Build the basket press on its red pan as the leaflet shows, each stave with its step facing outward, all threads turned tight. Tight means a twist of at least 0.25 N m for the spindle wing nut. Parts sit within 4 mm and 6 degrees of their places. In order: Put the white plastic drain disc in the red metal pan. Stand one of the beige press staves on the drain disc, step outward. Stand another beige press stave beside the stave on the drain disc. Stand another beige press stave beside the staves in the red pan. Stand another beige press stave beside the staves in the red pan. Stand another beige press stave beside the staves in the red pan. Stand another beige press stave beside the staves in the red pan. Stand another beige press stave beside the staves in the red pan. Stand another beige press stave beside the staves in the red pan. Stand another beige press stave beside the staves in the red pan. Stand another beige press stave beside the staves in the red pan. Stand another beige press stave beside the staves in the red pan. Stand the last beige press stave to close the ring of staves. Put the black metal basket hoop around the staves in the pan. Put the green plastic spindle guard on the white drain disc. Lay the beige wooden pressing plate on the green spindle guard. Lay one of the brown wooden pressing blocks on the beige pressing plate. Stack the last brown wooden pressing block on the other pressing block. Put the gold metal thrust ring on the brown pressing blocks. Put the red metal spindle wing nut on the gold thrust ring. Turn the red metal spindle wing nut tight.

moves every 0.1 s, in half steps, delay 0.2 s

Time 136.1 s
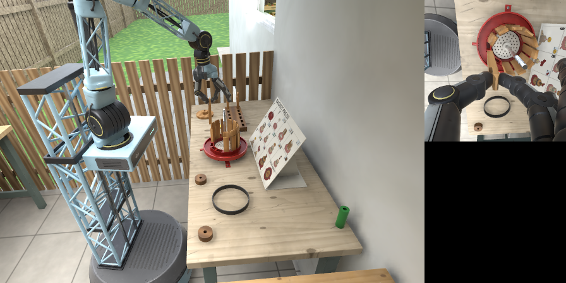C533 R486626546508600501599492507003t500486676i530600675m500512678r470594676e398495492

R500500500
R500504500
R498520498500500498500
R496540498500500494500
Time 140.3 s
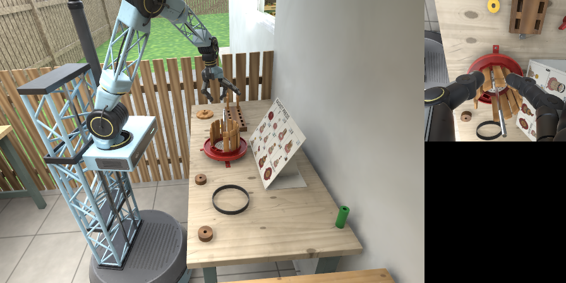C533 R494640586510600500599490507032t500471676i530622659m500527678r470624657e442510499

R526528623500500500500i500504496e563564584
R526528623e559570586
R528530621
R528528621
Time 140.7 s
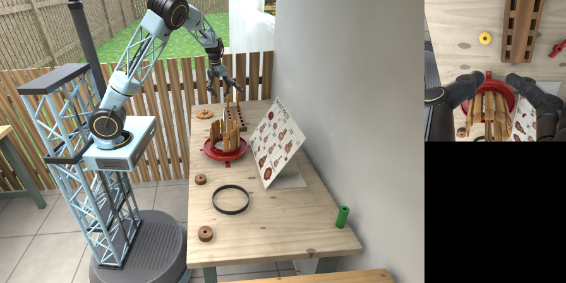C533 R500646612508600500599492507033t500471676i530622659m500527678r470624657e458524516

R526528623
R528528623e525582593
R528528621
R525524605502500500500
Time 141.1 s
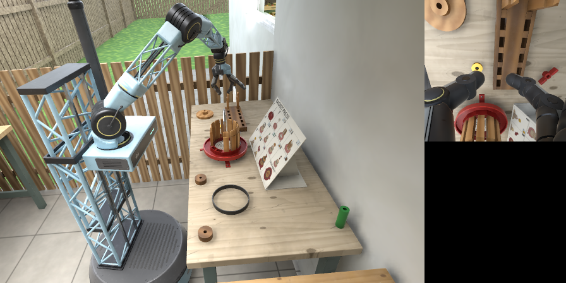C533 R505652638508600499599492507033t500471676i530622659m500527678r470624657e466540537

R519520587
R514512562
R509506538
R507500518
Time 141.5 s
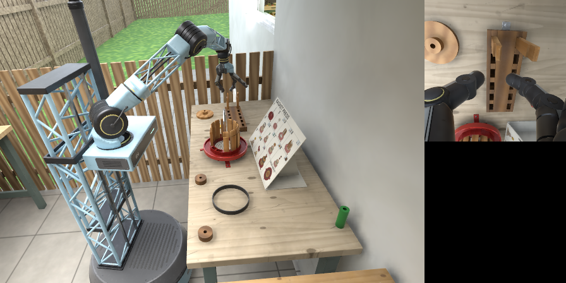C533 R510658661507600499600493507033t500471676i530622659m500527678r470624657e469558557

hold
hold
R500498500
hold
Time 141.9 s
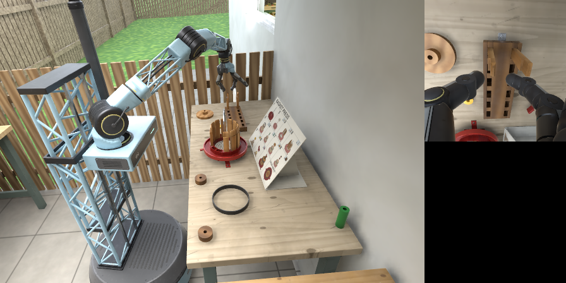C533 R512659667508600500599492507033t500471676i530622659m500527678r470624657e468563561

R500502500t500502500i500503498m500497500
R500510500t500505500m500494500
R500522500
R498538500t500505500m500494500e508516498
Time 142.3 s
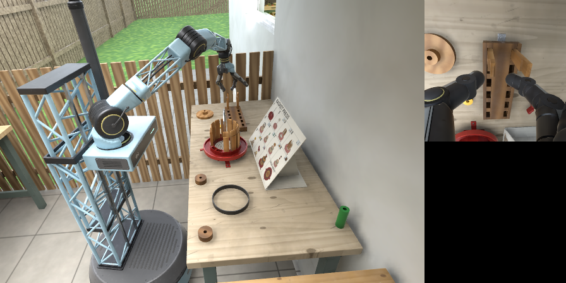C533 R512659667508600500599492507031t500472676i530623658m500526678r470624657e468563561

R498544498t500505500m500494500e512520500
R500536498502500500500t500505500m500494500
R500520500t500505500m500494500
R500508500t500505500m500494499
